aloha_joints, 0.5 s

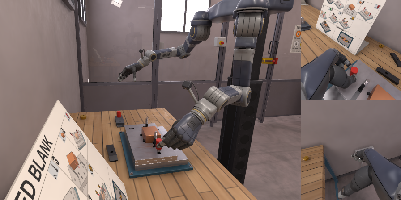R joints 89 64 -104 101 44 -34 75, 520 -331 987, 35 51 -79, 82 -57 0, 96, tips 15 -12 123, 21 106 124, 4 106 125, -13 107 122, -28 104 102. L joints 55 4 -17 91 27 -43 28, 508 415 907, 62 -36 -70, -50 -87 0, 7, tips 15 -31 124, 15 -61 125, 6 -45 63, -10 -42 56, -22 -41 51. Torso joints 679. Base. Camera 692 967 1212, -24 -93 -27, -97 24 3
[0.952, 0.072, -0.297, 1.582, 0.465, -0.759, 0.496, 0.08, 0.015, -0.031, 0.124, 0.015, -0.061, 0.125, 0.006, -0.045, 0.063, -0.010, -0.042, 0.056, -0.022, -0.041, 0.051, 1.557, 1.112, -1.810, 1.757, 0.772, -0.587, 1.307, 1.00, 0.015, -0.012, 0.123, 0.021, 0.106, 0.124, 0.004, 0.106, 0.125, -0.013, 0.107, 0.122, -0.028, 0.104, 0.102, 0.679, 0.000, 0.000, 0.000]

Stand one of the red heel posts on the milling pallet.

[0.955, 0.062, -0.293, 1.566, 0.495, -0.734, 0.465, 0.00, 0.017, -0.051, 0.117, 0.018, -0.043, 0.118, 0.006, -0.045, 0.063, -0.010, -0.042, 0.056, -0.021, -0.041, 0.051, 1.557, 1.112, -1.810, 1.757, 0.772, -0.587, 1.307, 1.00, 0.015, -0.012, 0.123, 0.021, 0.106, 0.124, 0.004, 0.106, 0.125, -0.013, 0.107, 0.122, -0.028, 0.104, 0.102, 0.679, 0.000, 0.000, 0.000]
